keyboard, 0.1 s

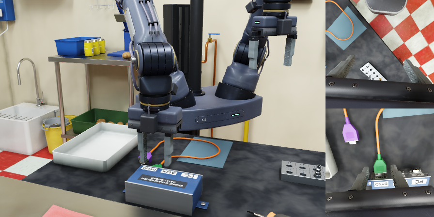R -18 316 651, 0 100 0, 94 0 -35, 48. L 290 131 845, 0 100 0, 91 0 41, 110. Camera 370, 0 29 96, 100 0 0

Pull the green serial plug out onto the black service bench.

R> f6
